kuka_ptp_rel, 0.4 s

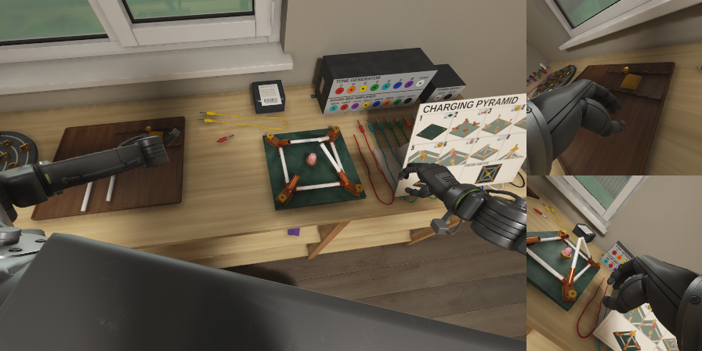R joints 33 84 -67 123 8 -19 67, 453 -278 194, 31 14 -94, 86 39 34, 20, tips 12 23 104, 20 56 105, 6 55 105, -8 34 56, -18 33 50. L joints 27 66 -60 103 15 -73 129, 465 429 85, 27 -3 -96, -31 -95 -5, 20, tips 13 -23 104, 20 -56 105, 5 -56 105, -8 -34 55, -18 -33 50. Torso joints 822. Base. Head 12 60. Camera 118 14 695, 49 11 -87, 21 -98 0

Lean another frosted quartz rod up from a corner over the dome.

R: PTP_REL {A1 0.03, A2 0.00, A3 -0.01, A4 0.00, A5 0.06, A6 -0.01, A7 -0.05}
R: GRIP(20.1)
L: PTP_REL {A1 0.31, A2 2.32, A3 2.12, A4 -12.31, A5 15.27, A6 -3.66, A7 -0.23}
L: GRIP(20.1)
